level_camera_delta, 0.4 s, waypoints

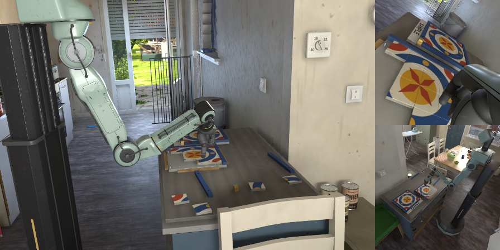R 50 549 1439, 0 100 3, 14 -3 99, 37, tips 20 18 137, 20 95 139, 8 53 89, -14 49 79. Base. Camera 617, -1 27 96, 100 5 0

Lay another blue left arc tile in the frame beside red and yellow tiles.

R642499413497556500500t500499500i500499500r500500501 B500500500
